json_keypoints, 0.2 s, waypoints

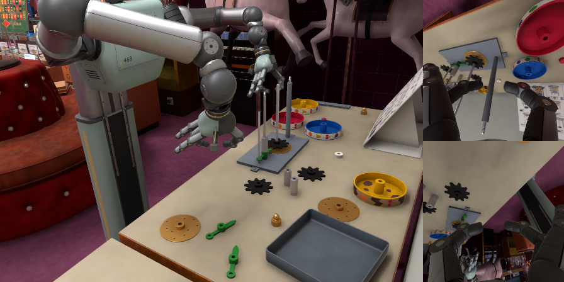R 522 -133 977, -34 37 -86, -82 -57 8, 34, tips 0 -27 129, 23 102 129, 0 25 131, -23 102 129. L 449 370 971, 43 -27 -86, 37 92 -11, 34, tips 0 26 129, 23 -98 133, 0 -25 131, -23 -98 133. Base. Camera 1003 -802 1385, -54 73 -43, 82 57 -6
{"right": {"points": [562.4, -177.4, 1080.3, 543.9, -117.3, 974.5, 499.5, -148.3, 978.7], "thumb": [0.0, -26.8, 128.9], "index": [23.0, 102.0, 129.4], "middle": [0.0, 25.2, 131.1], "ring": [-23.0, 102.4, 129.1]}, "left": {"points": [397.9, 402.3, 1074.7, 459.1, 394.5, 968.3, 439.0, 344.9, 974.1], "thumb": [0.0, 26.3, 128.9], "index": [23.0, -97.9, 133.3], "middle": [0.0, -25.2, 130.5], "ring": [-23.0, -97.6, 133.5]}, "base": [0.0, 0.0, 0.000]}

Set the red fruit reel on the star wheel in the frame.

{"right": {"points": [562.9, -177.4, 1079.9, 544.4, -117.4, 974.1, 499.8, -148.5, 978.3], "thumb": [0.0, -27.4, 129.1], "index": [23.0, 101.9, 129.5], "middle": [0.0, 25.3, 131.0], "ring": [-23.0, 101.9, 129.5]}, "left": {"points": [392.3, 460.0, 1041.6, 453.0, 451.8, 934.9, 432.8, 401.9, 941.0], "thumb": [0.0, 26.2, 129.0], "index": [23.0, -102.6, 128.6], "middle": [0.0, -25.3, 130.8], "ring": [-23.0, -102.4, 129.3]}}
